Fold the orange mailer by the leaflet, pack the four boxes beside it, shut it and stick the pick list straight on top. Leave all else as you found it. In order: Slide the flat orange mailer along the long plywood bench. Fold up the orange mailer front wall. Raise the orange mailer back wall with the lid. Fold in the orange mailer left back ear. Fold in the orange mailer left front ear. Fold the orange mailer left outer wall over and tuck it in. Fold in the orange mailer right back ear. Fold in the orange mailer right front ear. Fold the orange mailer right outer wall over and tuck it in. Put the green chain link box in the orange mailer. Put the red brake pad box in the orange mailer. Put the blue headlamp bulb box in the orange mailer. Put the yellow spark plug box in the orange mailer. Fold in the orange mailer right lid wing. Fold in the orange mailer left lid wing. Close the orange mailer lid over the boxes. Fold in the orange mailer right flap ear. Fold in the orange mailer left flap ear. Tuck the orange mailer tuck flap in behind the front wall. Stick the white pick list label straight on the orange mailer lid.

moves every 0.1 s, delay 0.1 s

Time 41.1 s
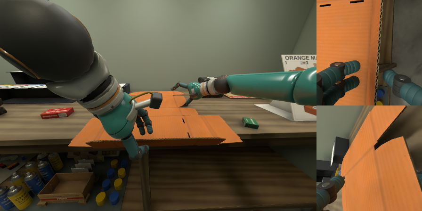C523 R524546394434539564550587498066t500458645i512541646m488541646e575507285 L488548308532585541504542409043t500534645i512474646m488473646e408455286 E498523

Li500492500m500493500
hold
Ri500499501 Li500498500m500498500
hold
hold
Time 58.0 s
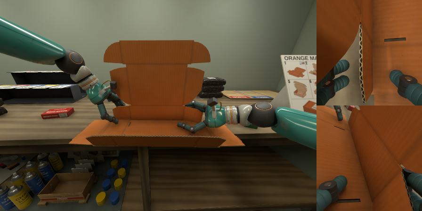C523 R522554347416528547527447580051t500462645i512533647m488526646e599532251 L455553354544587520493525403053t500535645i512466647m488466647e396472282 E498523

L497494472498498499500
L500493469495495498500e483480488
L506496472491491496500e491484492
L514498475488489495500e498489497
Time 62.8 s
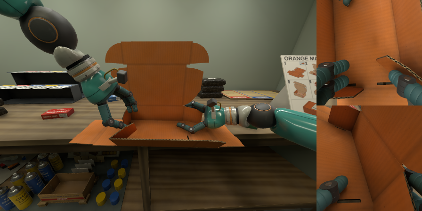C523 R521554347416528547528447580051t500463645i512536647m488527647e599532251 L475542324539589522482531407051t500534645i512466647m488465647e407439281 E498523

L494485509504499498500e488495492
L481480514510498494500e469498483
L474483509511498491500t500501500e458505478
L471486503510498490500e450513472
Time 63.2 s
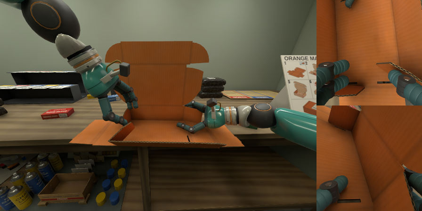C523 R521554347416528547528447580051t500463645i512536647m488527647e599532251 L471535326542586529485538409051t500534645i512466647m488465647e396439275 E498523

L470487499509498490500e451515468
L477490499507499493500t500501500e466510474
hold
L499501501500500499500
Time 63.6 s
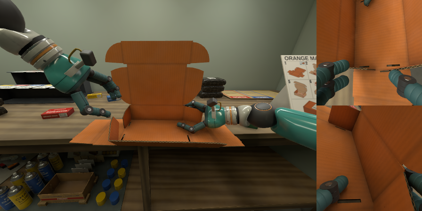C523 R521554347416528547528447580051t500463645i512536647m488527647e599532251 L460530326551577540493550413052t500535645i512466647m488465647e382443265 E498523

hold
hold
L500501502
R500518501499501497500
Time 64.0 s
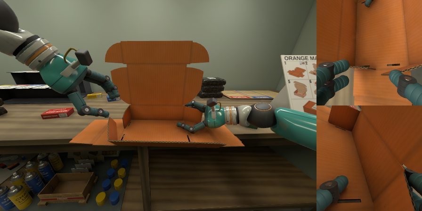C523 R521554347416528547528447580051t500463645i512536647m488527647e599532251 L460530326551576539493549413052t500535645i512466647m488465647e382443265 E498523

R500518501495501497500
R500518501495501497500
hold
R501516500
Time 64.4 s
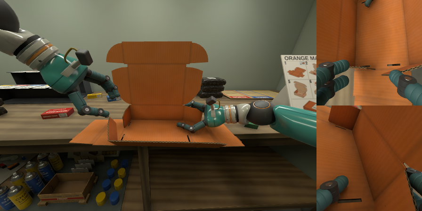C523 R521554347416531545528452584050t500463645i512536647m488527647e600530253 L460530326551576539493549413052t500535645i512466647m488465647e382443265 E498523

R501516500501501498500
hold
hold
hold
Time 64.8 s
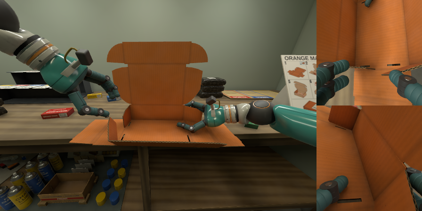C523 R521554347416531545528453584051t500463645i512536647m488527647e600530253 L460530326551576539493549413052t500535645i512466647m488465647e382443265 E498523

Le493511498
Le488521496
Le487523495
Le488523495
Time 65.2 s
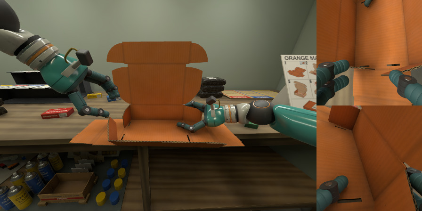C523 R521554347416531545528452584051t500463645i512536647m488527647e600530253 L461530326551576539493549413052t500535645i512466647m488465647e379447264 E498523

Le490523496
Le491522496
Le492522496
R500517499 L500503501e493524497
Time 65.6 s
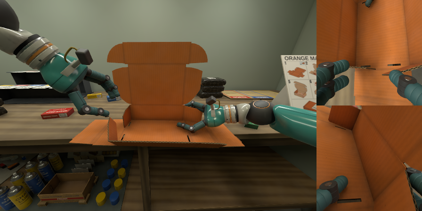C523 R521554347416531545528453584051t500463645i512536647m488527647e600530253 L460530326551577539493549413052t500535645i512466647m488465647e374459262 E498523

Le494523496
Le495523496
Le496524496
L500502502e497525497
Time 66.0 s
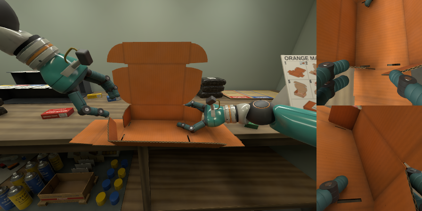C523 R521554347416531545528453584051t500463645i512536647m488527647e600530253 L461530326551577539493549413052t500535645i512466647m488465647e371470260 E498523

Le497526497
Le499527497
Le500527496
Le501527496
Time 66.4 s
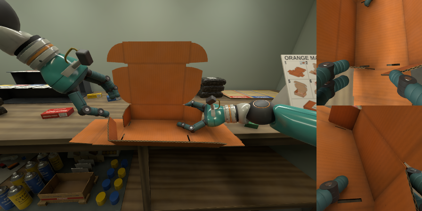C523 R521554347416531545528453584051t500463645i512536647m488527647e600530253 L460530326551576539493549413052t500535645i512466647m488465647e371478259 E498523

Le503530497
Le504529497
hold
hold
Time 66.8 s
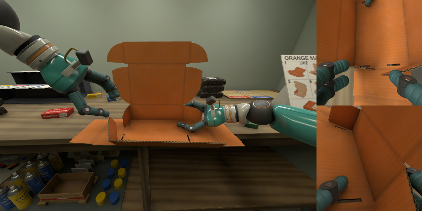C523 R521554347416531545528453584051t500463645i512536647m488527647e600530253 L460530326551576539493549413052t500535645i512466647m488465647e372491257 E498523

L497501500500499500500t500501500i500499500
L480505493498497497500t500510500i500491500m500491500
L461509486496495494500t500513500i500487500m500488500
L452510483496494493500
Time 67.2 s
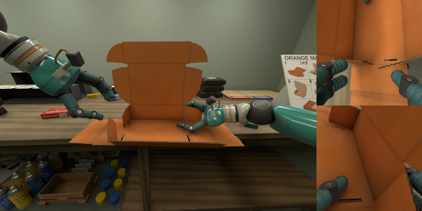C523 R521554347416531545528453584051t500463645i512536647m488527647e600530253 L452531322553575539498547412067t500543645i512459647m488459647e366489249 E498523

L452510482496493493500
L453511482495493493500
L455513483495494493500
L460521483496495493500
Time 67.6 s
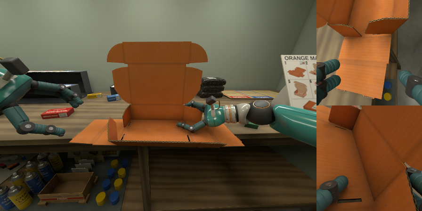C523 R521554347416531545528453584051t500463645i512536647m488527647e600530253 L431536314556572540512541410077t500548645i512453647m488454647e357480230 E498523

L466532484496495494500
L477542486497495496500
L488544490498497497500
L495529495
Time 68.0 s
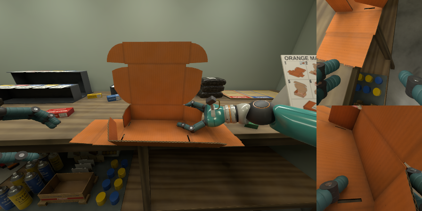C523 R521554347416531545528453584051t500463645i512536647m488527647e600530253 L421552308559570541521536409077t500548645i512453647m488454647e356484221 E498523

L499511499
hold
hold
L500501501
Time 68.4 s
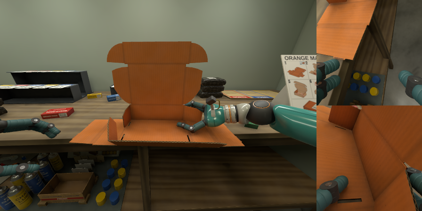C523 R521554347416531545528453584051t500463645i512536647m488527647e600530253 L420554308559570541521536409077t500548645i512453647m488454647e356486221 E498523

hold
L500500501
hold
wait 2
L502522503500495500500
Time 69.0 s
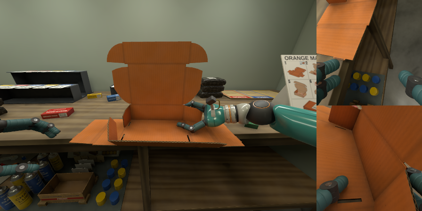C523 R521554347416531545528453584051t500463645i512536647m488527647e600530253 L420554307559570541521536409077t500548645i512453647m488454647e356486221 E498523

L506543504500492500500
L513545505499492499500
L518534506499494500500
L523515506499496500500
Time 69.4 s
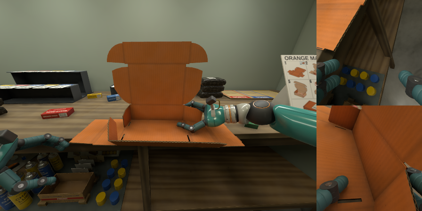C523 R521554347416531545528453584051t500463645i512536647m488527647e600530253 L425571309555570546531535411077t500548645i512453647m488454646e359497224 E498523

L523497506498497500500
L516480504496496501500
L510469503494496501500
L510465502493500500500
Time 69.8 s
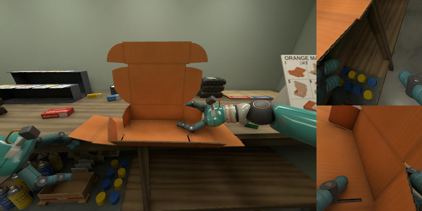C523 R521554347416531545528453584051t500463645i512536647m488527647e600530253 L433564310552572546535530412078t500548645i512453647m488454646e360497228 E498523

L513463502493506500500
L518463503493510502500
L523466503495511503500
L529473503499508505500
